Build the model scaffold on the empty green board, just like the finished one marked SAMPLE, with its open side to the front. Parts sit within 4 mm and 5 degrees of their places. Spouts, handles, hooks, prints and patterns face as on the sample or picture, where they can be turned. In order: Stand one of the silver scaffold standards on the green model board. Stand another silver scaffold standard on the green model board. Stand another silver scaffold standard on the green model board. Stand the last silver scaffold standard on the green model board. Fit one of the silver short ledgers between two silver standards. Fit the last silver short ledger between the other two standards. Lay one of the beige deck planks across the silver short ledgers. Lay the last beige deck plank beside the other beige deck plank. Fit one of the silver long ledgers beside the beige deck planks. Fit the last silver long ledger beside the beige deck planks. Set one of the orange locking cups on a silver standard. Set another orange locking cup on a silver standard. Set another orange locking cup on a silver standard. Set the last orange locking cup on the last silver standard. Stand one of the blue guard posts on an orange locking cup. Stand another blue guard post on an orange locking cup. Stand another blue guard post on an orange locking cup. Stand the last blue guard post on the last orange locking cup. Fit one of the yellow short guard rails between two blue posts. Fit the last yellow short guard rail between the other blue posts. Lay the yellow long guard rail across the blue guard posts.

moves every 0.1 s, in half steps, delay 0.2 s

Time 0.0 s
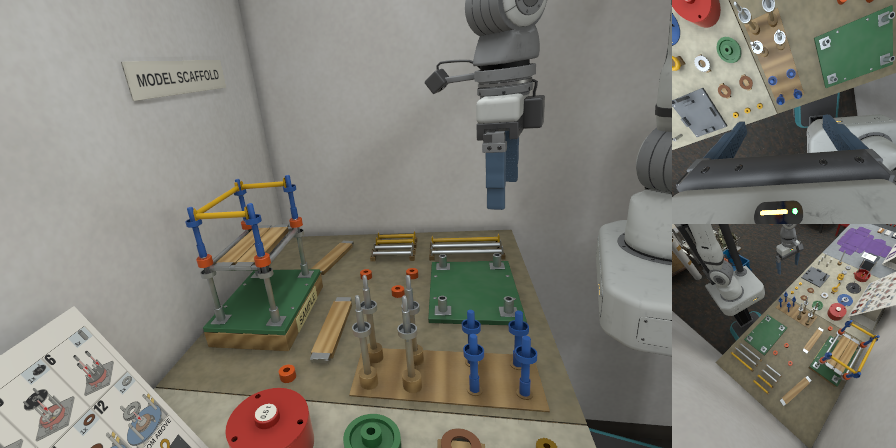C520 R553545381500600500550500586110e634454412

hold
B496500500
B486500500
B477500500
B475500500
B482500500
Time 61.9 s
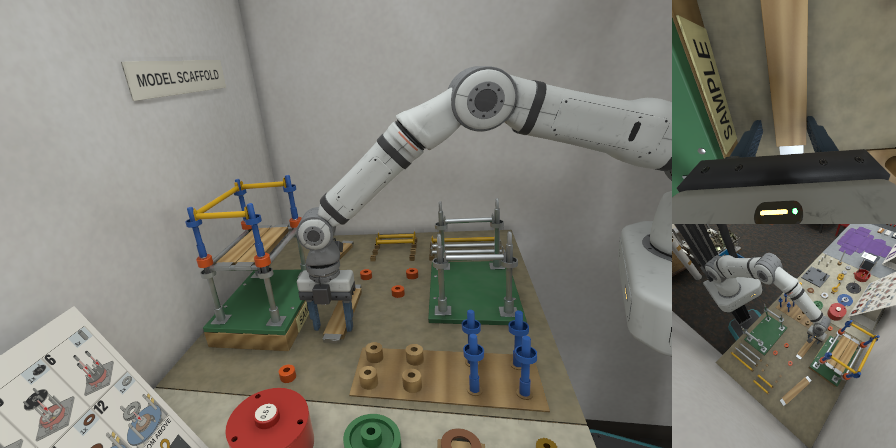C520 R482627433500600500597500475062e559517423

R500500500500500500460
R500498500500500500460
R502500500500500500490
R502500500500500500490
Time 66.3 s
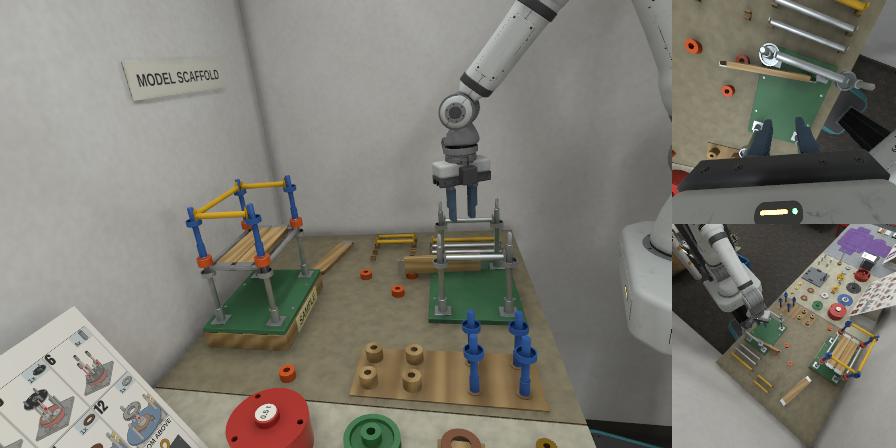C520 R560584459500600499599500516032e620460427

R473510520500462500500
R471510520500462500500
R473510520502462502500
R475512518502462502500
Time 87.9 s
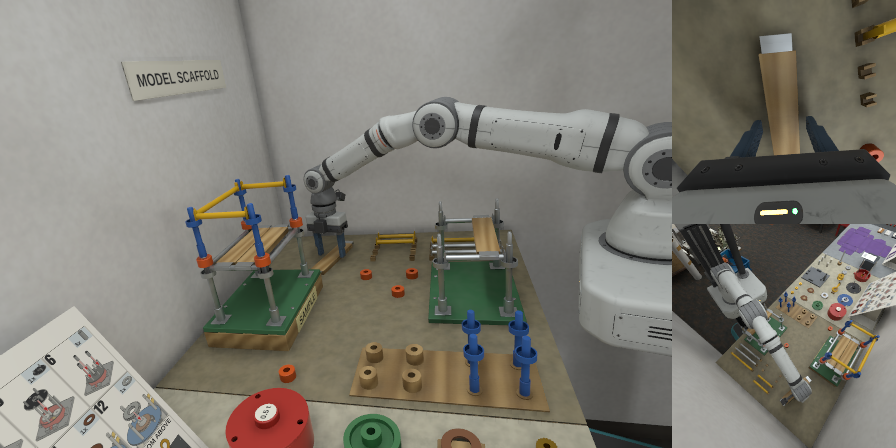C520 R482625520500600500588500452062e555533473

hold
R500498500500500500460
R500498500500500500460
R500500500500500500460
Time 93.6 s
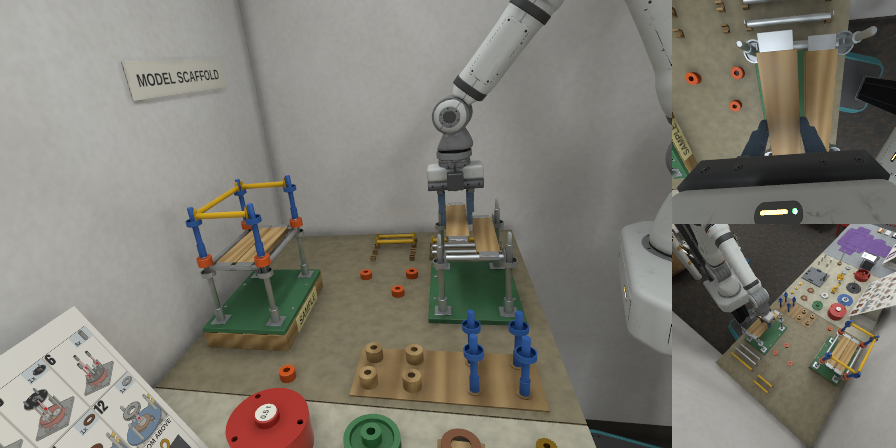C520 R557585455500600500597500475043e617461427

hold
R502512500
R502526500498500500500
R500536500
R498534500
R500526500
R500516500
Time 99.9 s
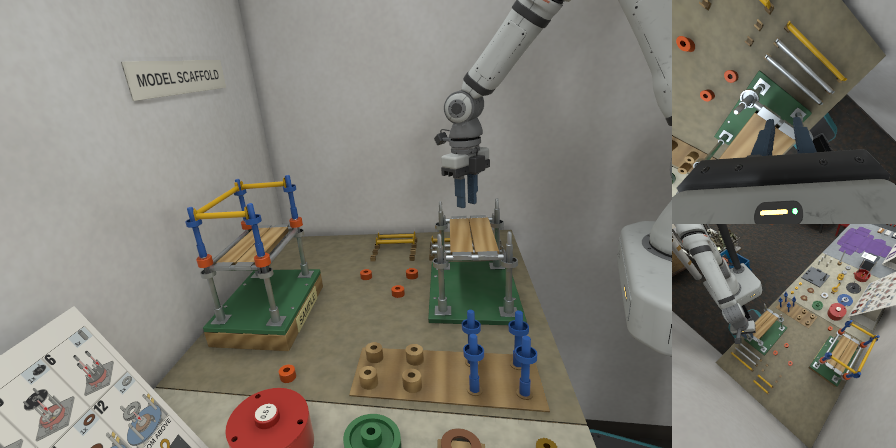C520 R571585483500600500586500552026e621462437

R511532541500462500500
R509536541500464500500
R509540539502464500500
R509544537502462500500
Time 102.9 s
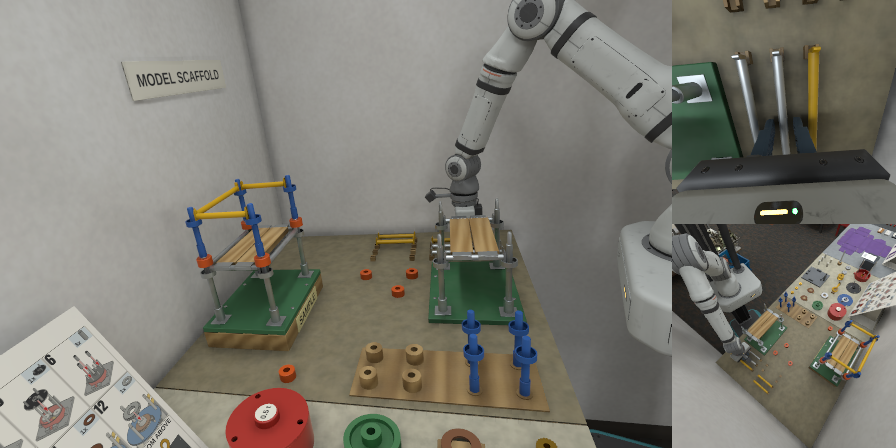C520 R576625504500600500525500597023e605486468

hold
hold
R502496500
R502484500500502500500
R500468500500506500500
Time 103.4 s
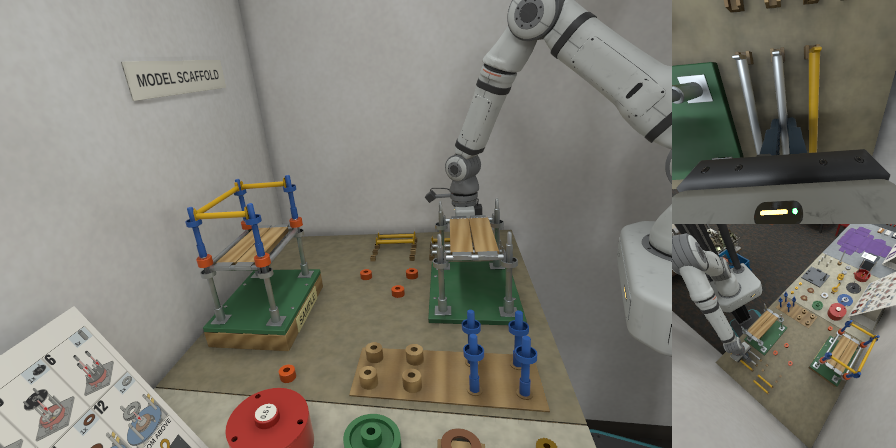C520 R576625504500600500525500597011e605486468

R500446498500516500500
R504428494500526500500
R507418489500534500500
R509418485500536500500
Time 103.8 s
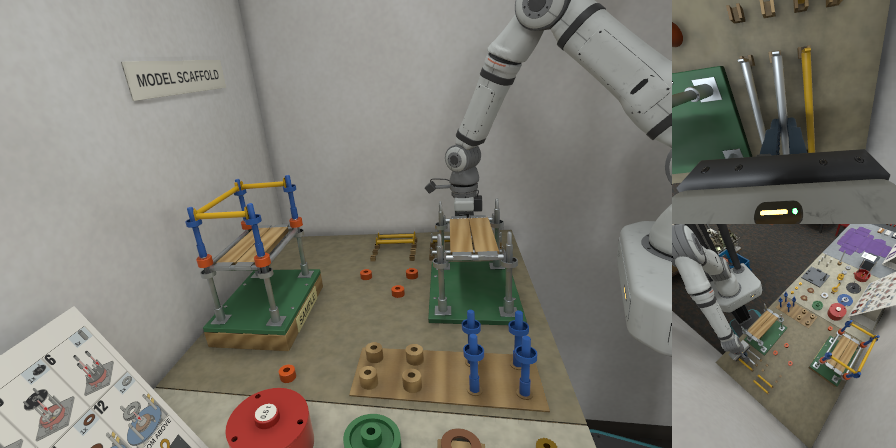C520 R576617503500600500533500594011e608482465

R511422479500538500500
R510426475500538500500
R514430471498538500500
R516434467498538500500
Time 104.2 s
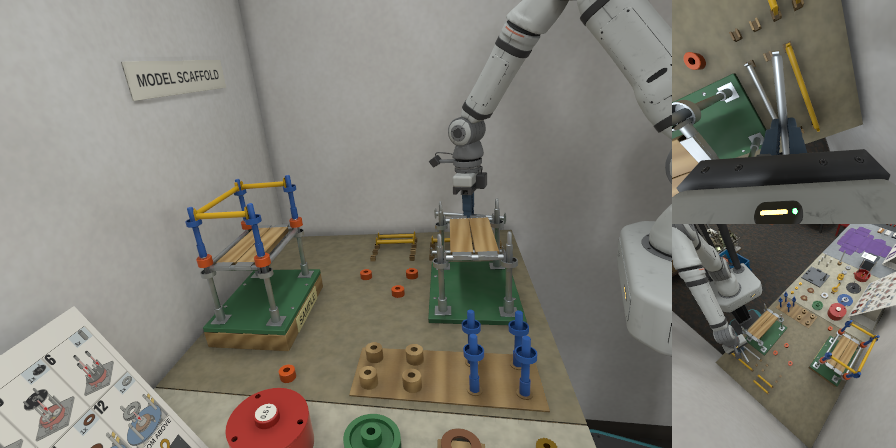C520 R578600500500600501557500582011e615471455

R515438463500538500500
R515440459500538500500
R515442457500538500500
R513446453498538500500
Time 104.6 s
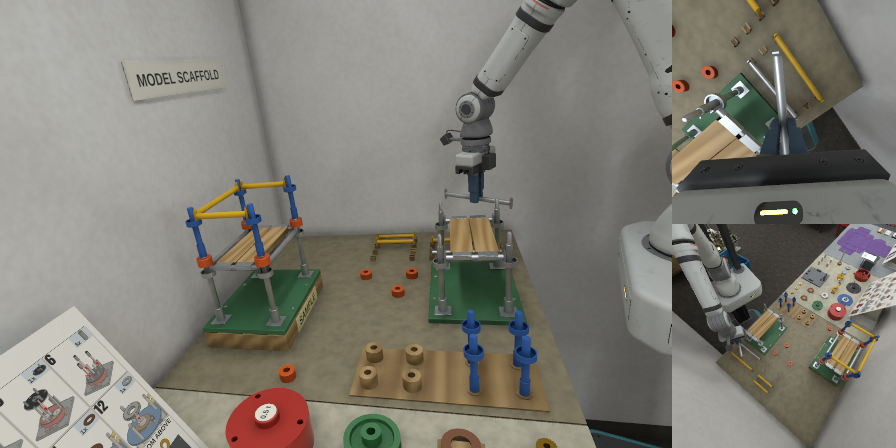C520 R581586493500600501577500563011e624463443

R508450447498538498500
R504454446500538500500
R500460440500538500500
R497466434498538500500
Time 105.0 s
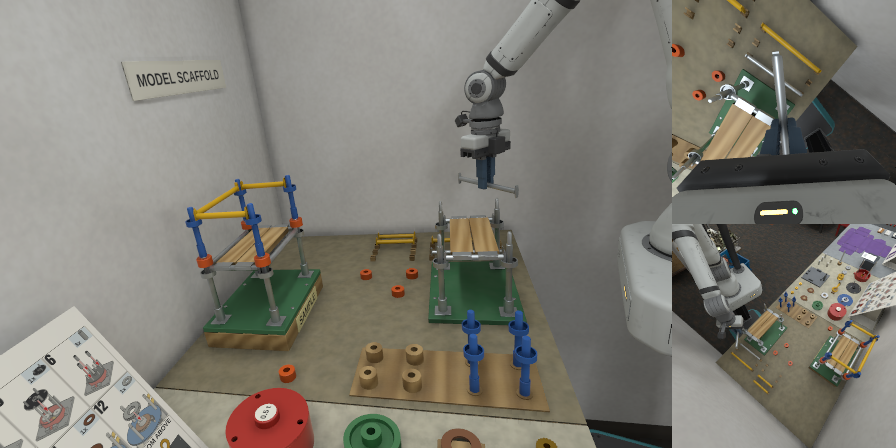C520 R584575482500600500592500539011e632458432

R493474430498538500500
R491480426500538500500
R491490422500538500500
R489502423498538500500
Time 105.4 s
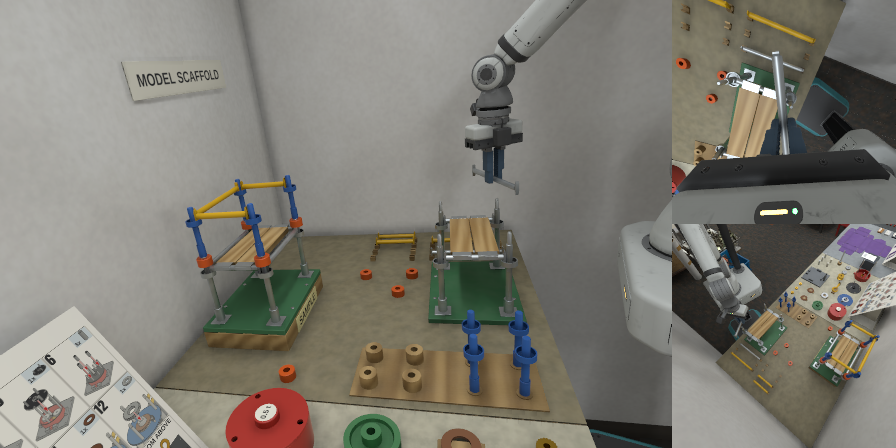C520 R583569468500600500599500513011e639455421

R489522431498536500500
R490538441498534500500
R493538460500526500500
R496532478500516500500
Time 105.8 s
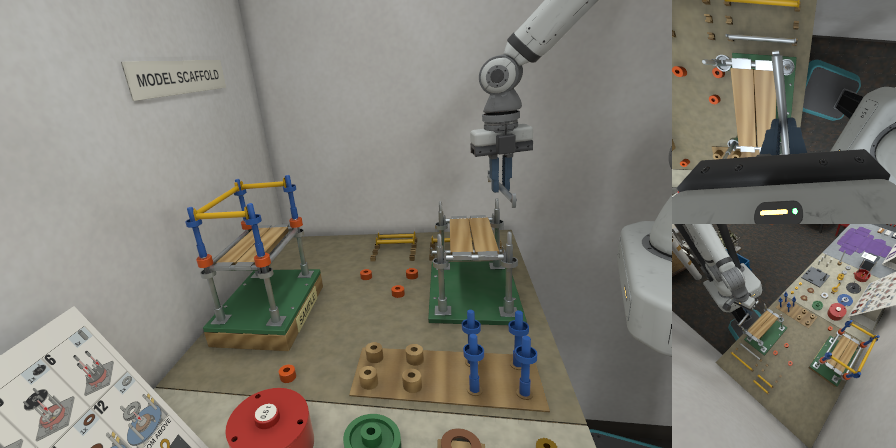C520 R581571453500600500599500486011e643454416

R499520492500508500500
R498508498500504502500
R500502500
hold
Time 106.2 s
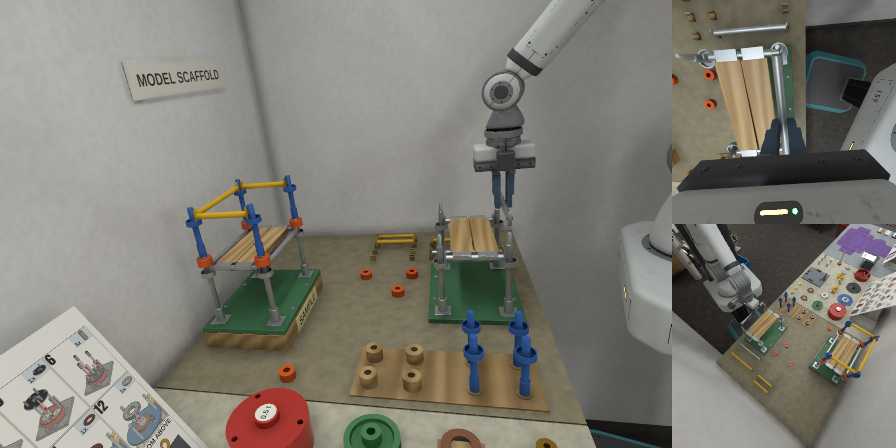C520 R580577449500600500597500475011e640454417

hold
hold
hold
R500514500498500500500
R502530502
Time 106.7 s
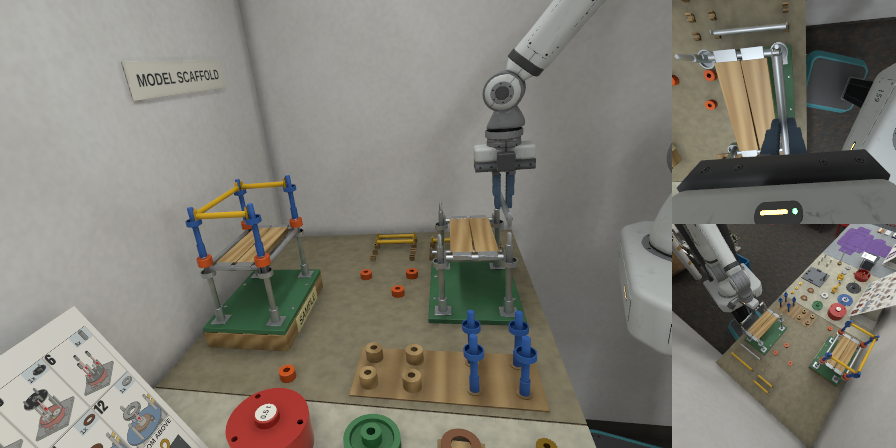C520 R580577449500600500597501475011e640454417

R502544502
R502548500
R500546498
R500540500
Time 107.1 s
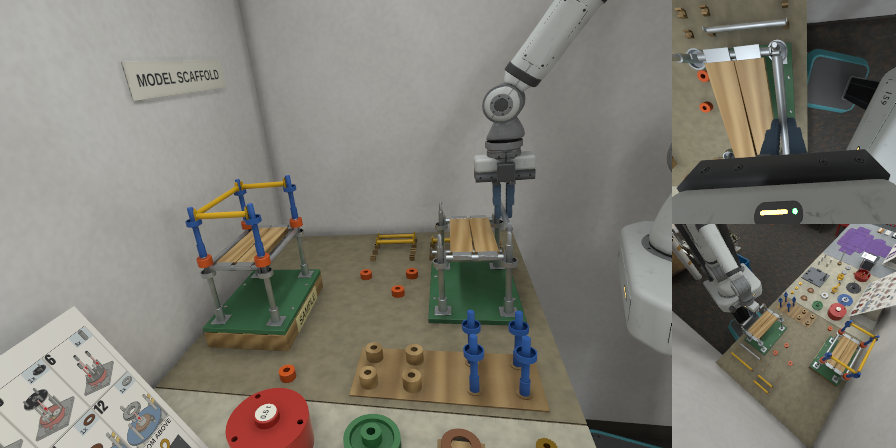C520 R580584449500600499597500475011e635455419

R500536500
R500534500
R500526500
R500516500
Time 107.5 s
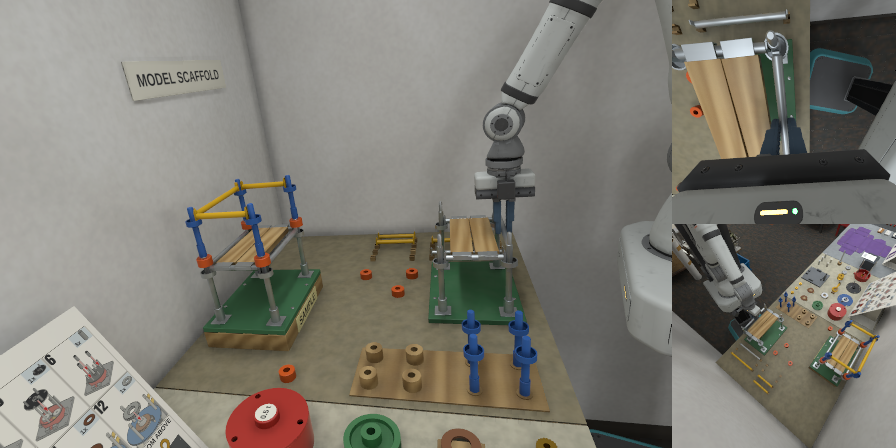C520 R580592449500600499597500475011e628457423

hold
hold
R500500500
hold
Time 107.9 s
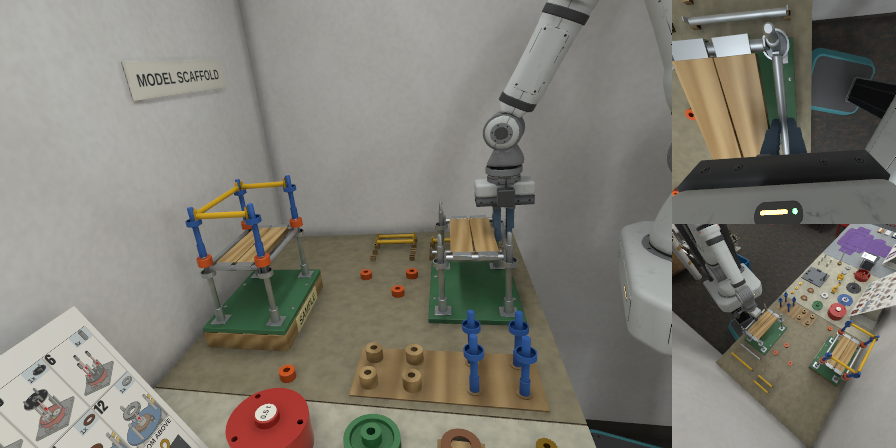C520 R580595449499600499597500475011e624458425

R500500500500500500510
R500500500500500500505
hold
hold
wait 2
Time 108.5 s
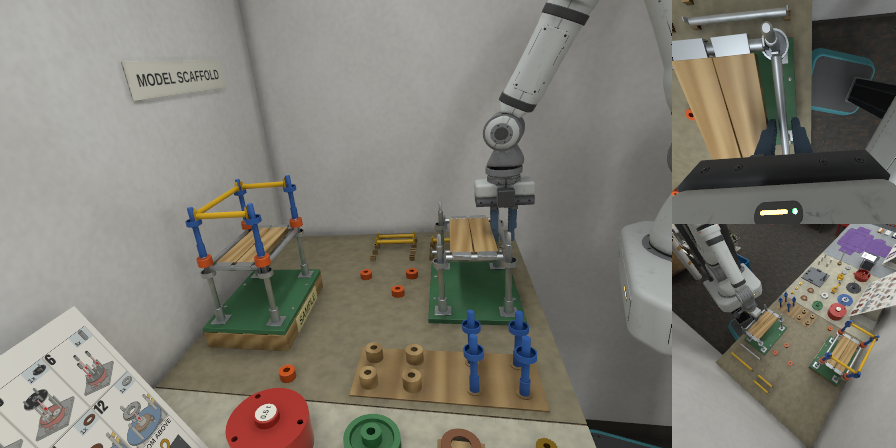C520 R580595449500600500597500475018e624459425

R502496500
R500484500
R500470500500498500500
R499454508498488500500
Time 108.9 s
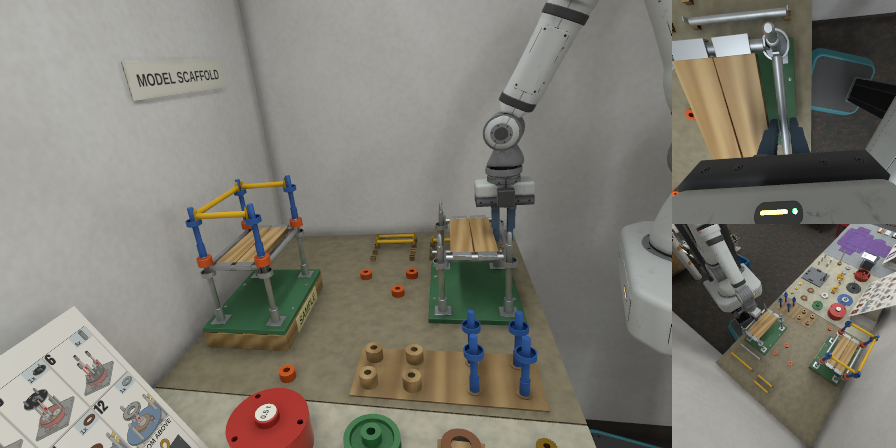C520 R580595449500600500597500475016e624458425

R495444518498476500500
R492446535498466500500
R491458545498462500510
R490474553496462502500
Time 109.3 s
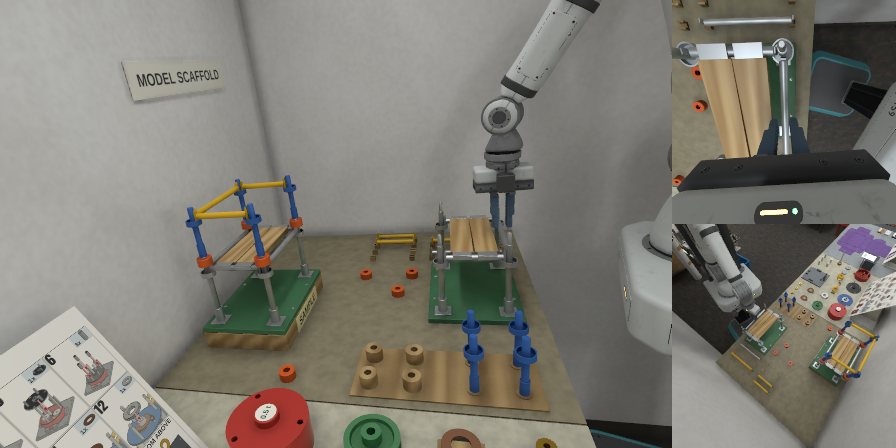C520 R580586451499600499599500483016e631456422

R488484557496462502500
R490494557498462502500
R490502557498462502500
R492510555498462502500
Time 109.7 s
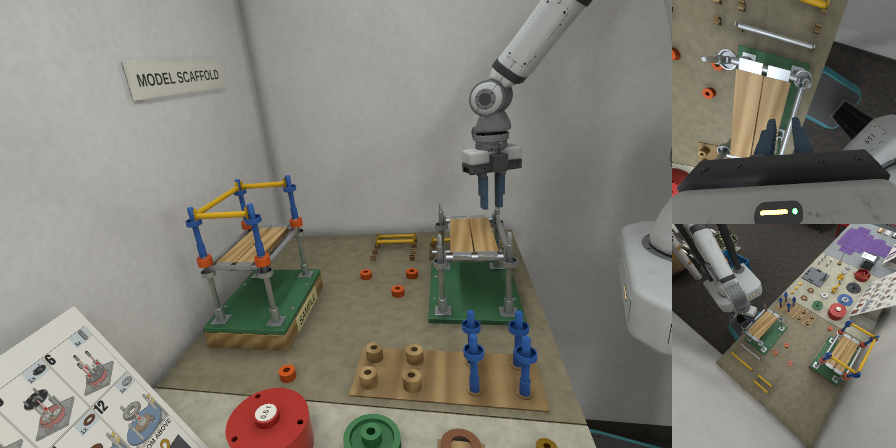C520 R578580461499600496599502511025e632456425

R492514553498462502500
R492518551500462502500
R494520551500462502500
R494522551498462504500
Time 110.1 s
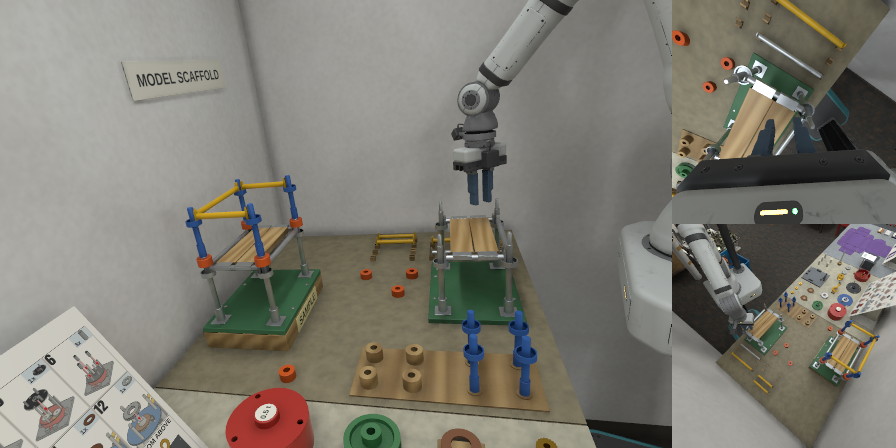C520 R576581473499600494593504538026e627459432

R495526548498462504500
R497532544498462504500
R497536540498462504500
R499542536498462504500
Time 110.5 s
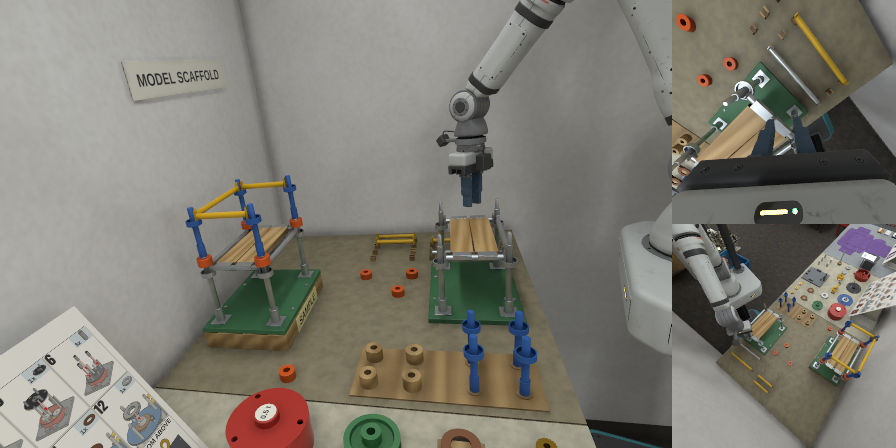C520 R574586483498600492579506562026e622463440

R500546532500462504500
R500550528500464504500
R500554524498464504500
R501558518498464504500
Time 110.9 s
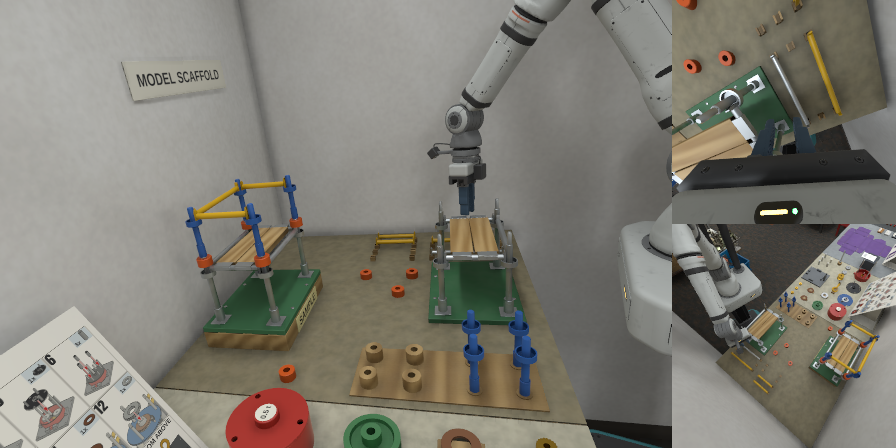C520 R574595491498600490558509581026e617468450

R501558514498464506500
R500548506500472504500
R500534502500482502500
R500518500500490502500
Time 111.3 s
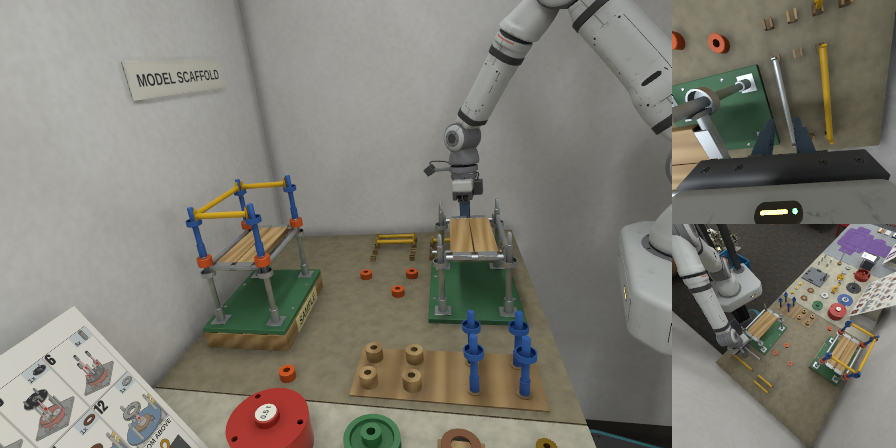C520 R574607495497599488535512593026e612475458

R500508500500494502500
R500504500500498500500
hold
hold
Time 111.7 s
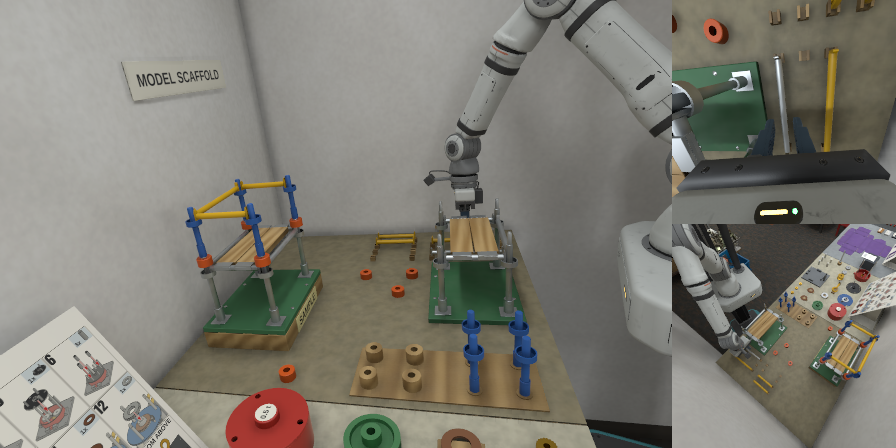C520 R574612496497599488526512596026e610478461

hold
hold
R500514496
R500530494
R499550492
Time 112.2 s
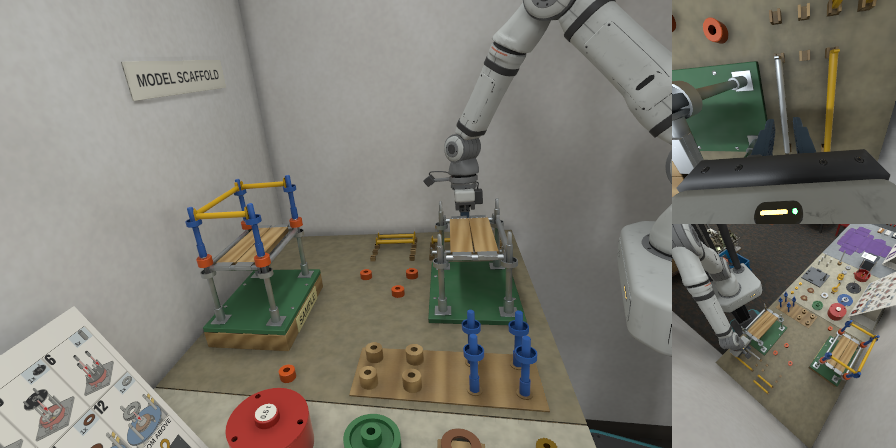C520 R574612496497599488526512596026e610478461

R499556492
R500546494
R500526496
R500510498
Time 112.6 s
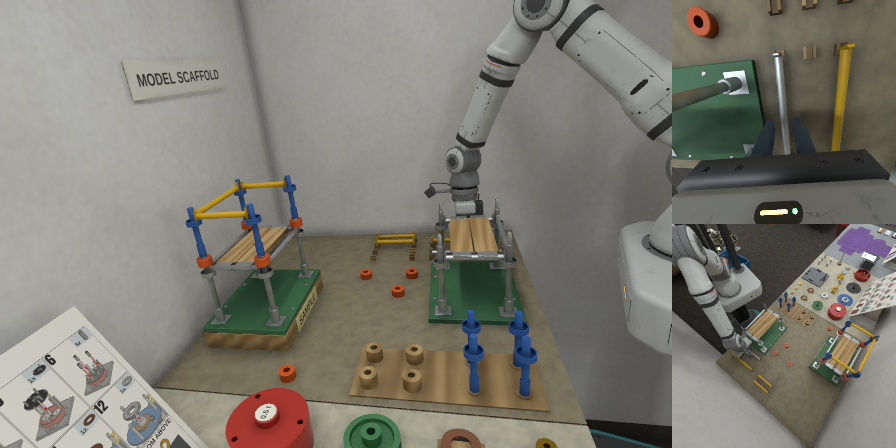C520 R574621494497599488526512596026e606483465

R500502500
hold
R500500500500500500474
hold
hold
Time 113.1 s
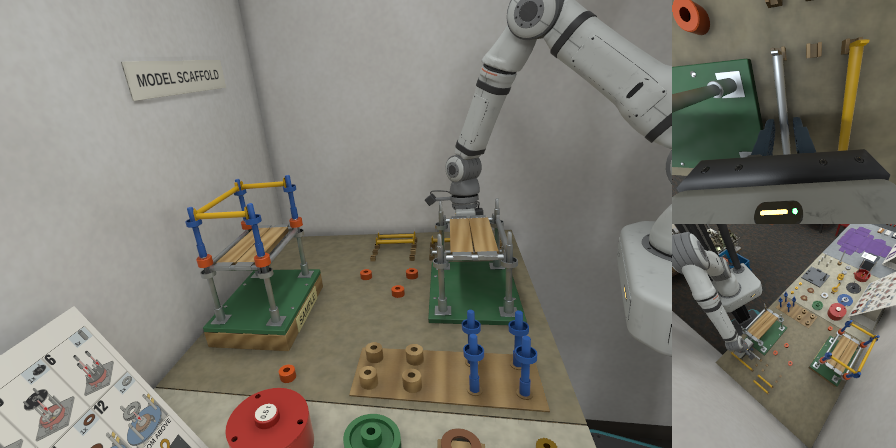C520 R574625494497599488526512596026e604485466

hold
hold
hold
R500492500
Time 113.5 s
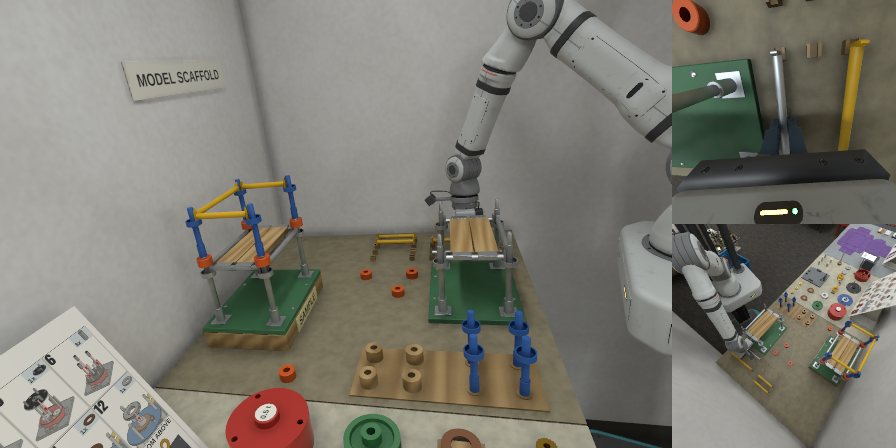C520 R574625494497599488526512596011e604485466

R500478500500502500500
R500458502502510500500
R498436504502522500500
R496424506502530498500
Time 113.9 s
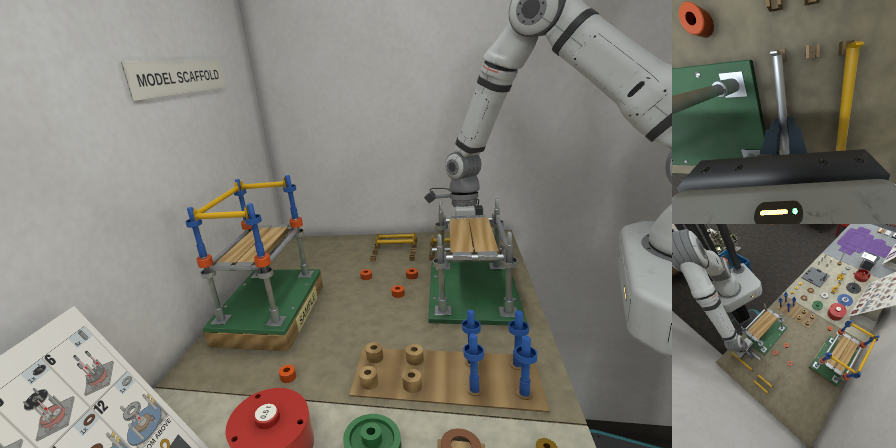C520 R573622494497599488527512596011e605484465

R495418508502536498500
R491420509502538498500
R488422507500538498500
R486426503500538500500
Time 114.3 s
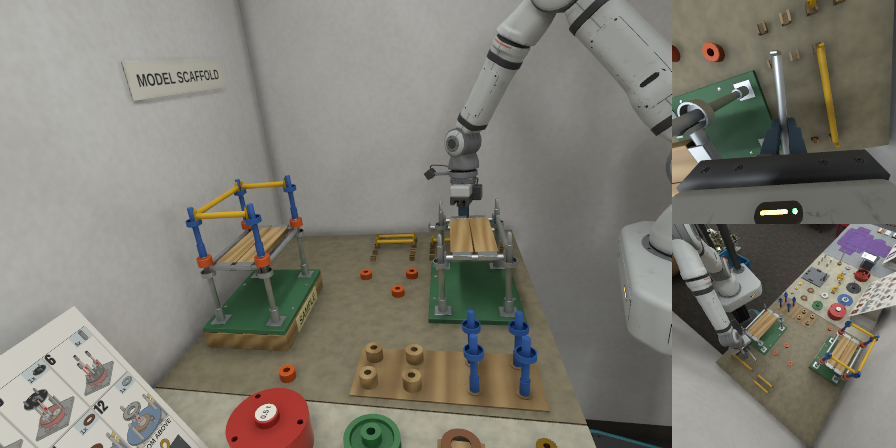C520 R573606495495599491548510587011e611475458

R484428499502538500500
R481430493502538500500
R479432485502538500500
R478438475500538500500
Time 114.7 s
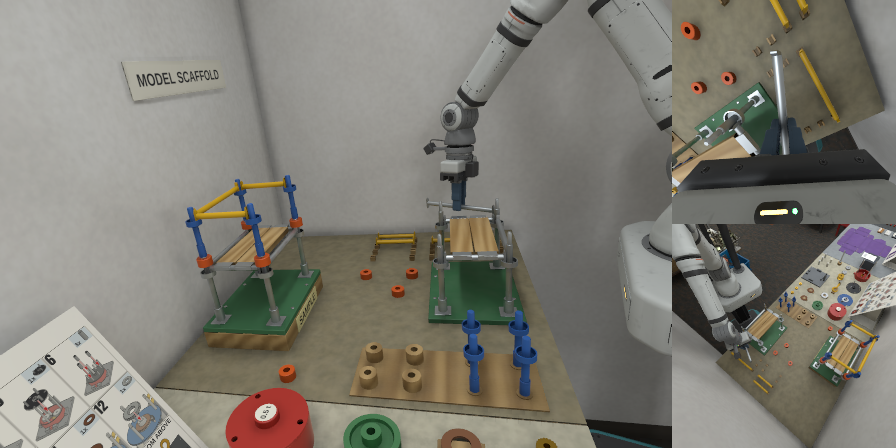C520 R570590495494600493570509571011e617469450

R476444466500538500500
R473450460500538500500
R471454454500538500500
R470458450500538502500
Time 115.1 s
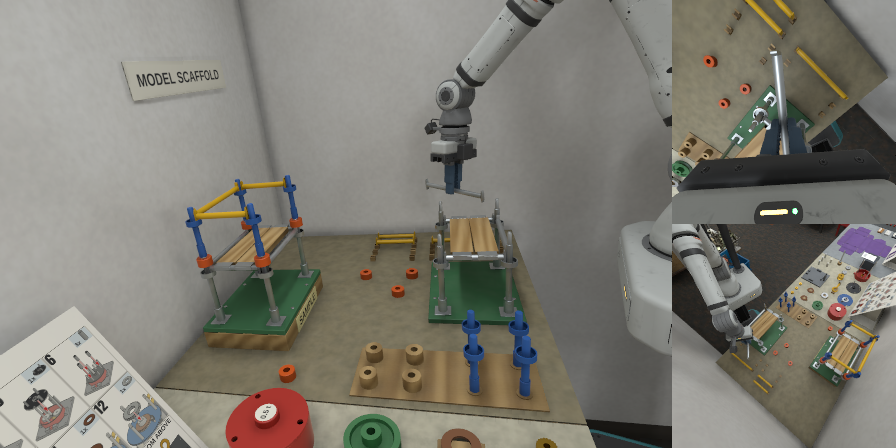C520 R565578490492600496587509549011e621463441

R470464446500538502500
R470470442500538502500
R468476438498538502500
R467486434498538502500
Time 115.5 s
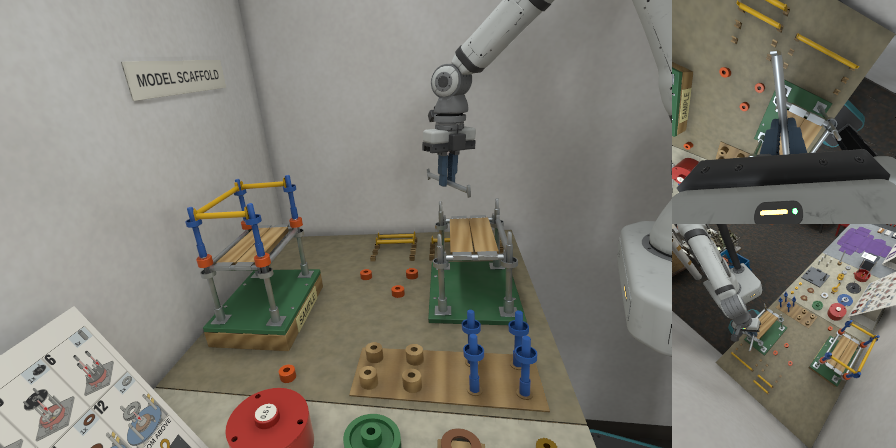C520 R559570479491600499597509523011e624460433

R469500430498538502500
R471516434500538502500
R474532442500536502500
R481540457498528502500
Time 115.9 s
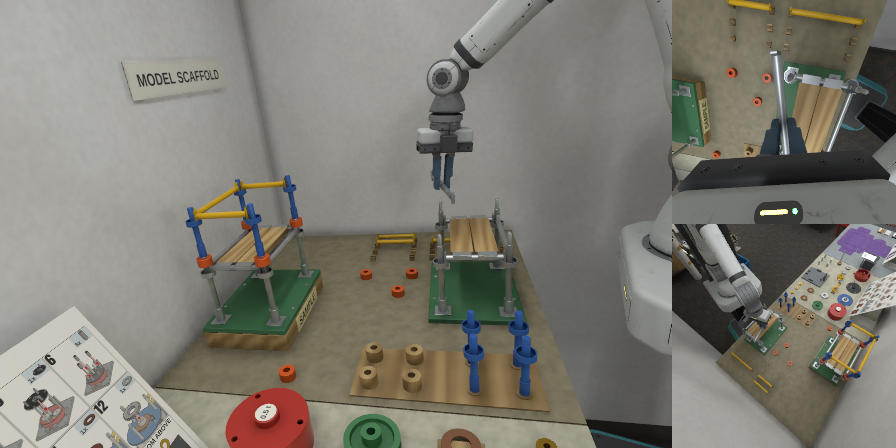C520 R552568465490599501599510495011e625458426

R490536475498520502500
R497526488498514502500
R500514496
hold
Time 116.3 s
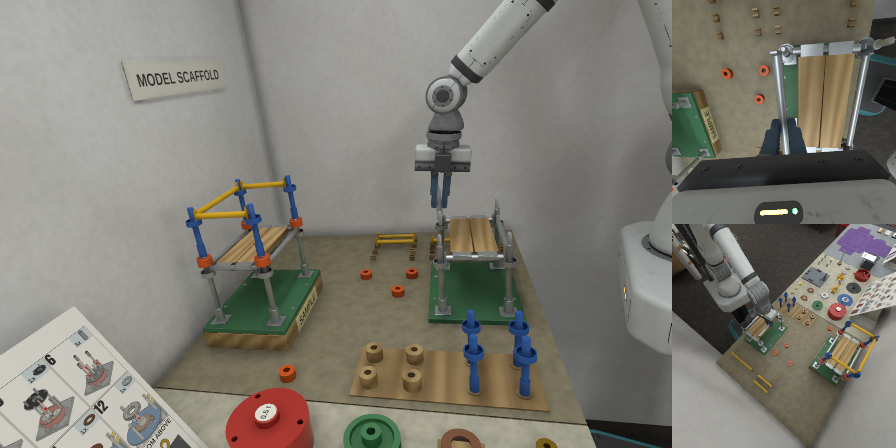C520 R548575457489599503597511477011e621459425

hold
R500500500
hold
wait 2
R498514500500502500500
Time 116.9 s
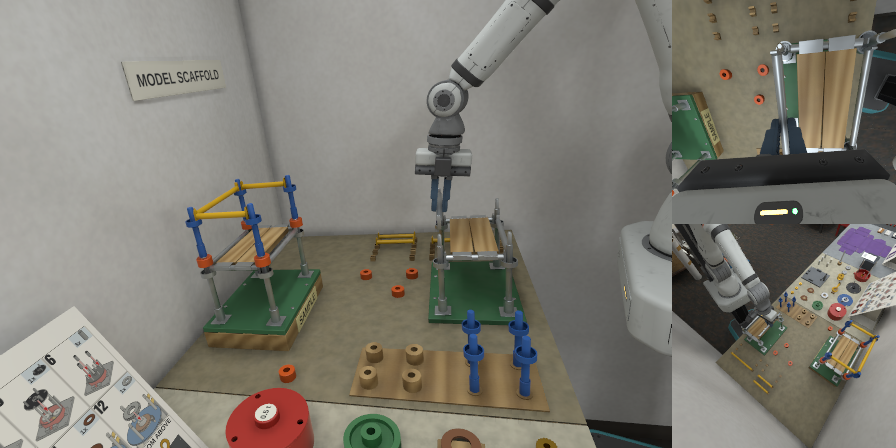C520 R548577457488599503596512475011e620460425

R498530500
R498544500
R500548500
R502546498
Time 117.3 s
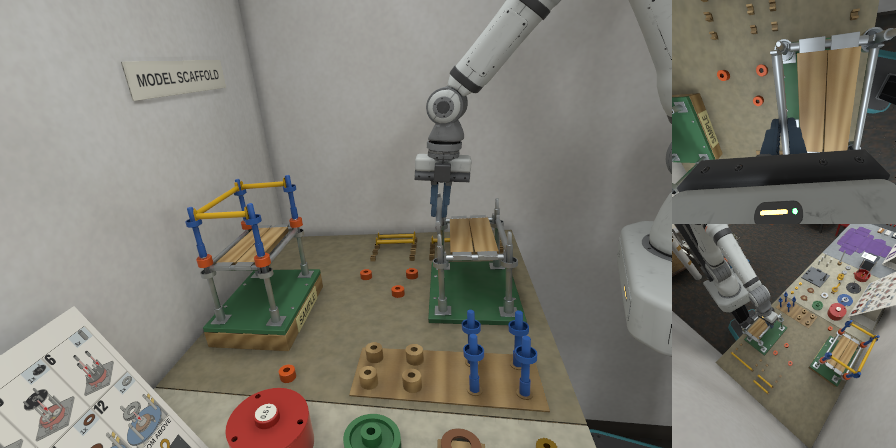C520 R548581457488599503596512474011e618461426

R500540500
R500536500
R500534500
R502526500
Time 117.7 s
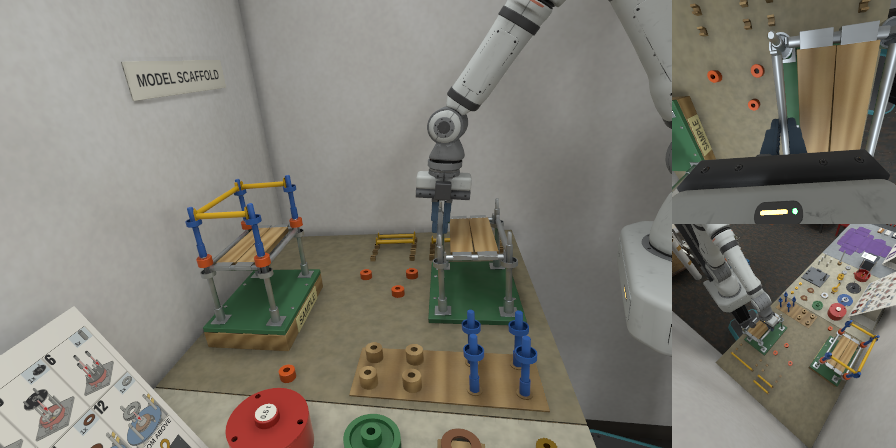C520 R548590457488599503596512474011e612463429

R502516500
R500506500
hold
hold
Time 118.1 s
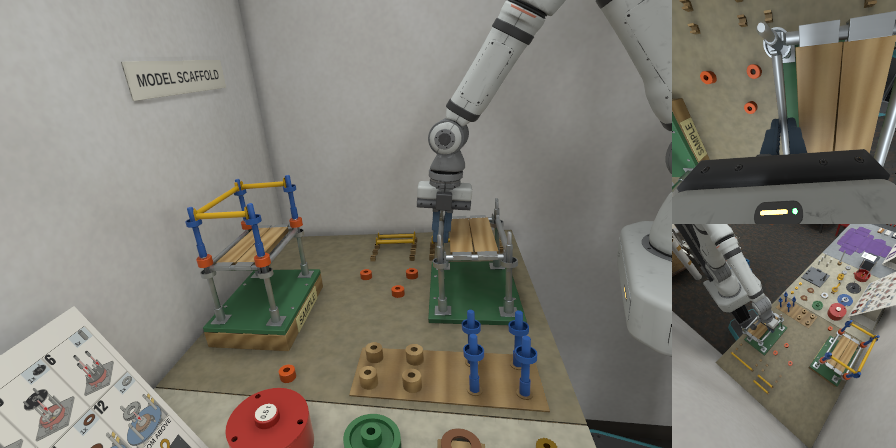C520 R548595457488599503596512474011e608465430

hold
R500500500500500500510
R500500500500500500505
hold
hold
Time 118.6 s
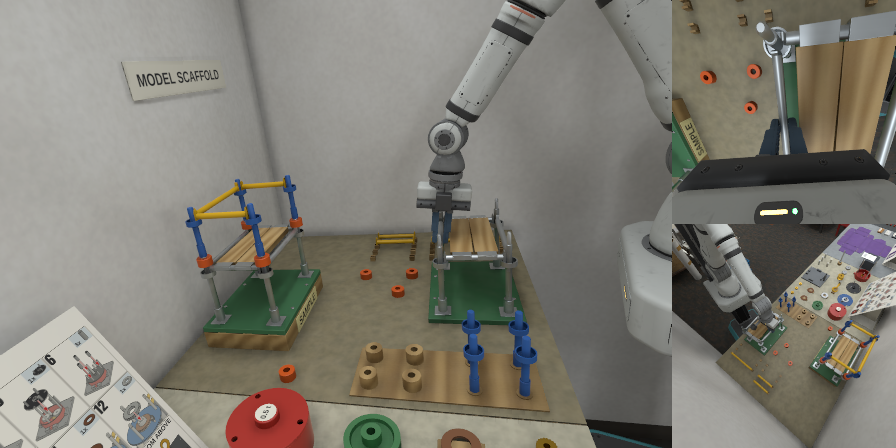C520 R548595457488599503596512474017e608466431

hold
hold
R502492500
R504478500
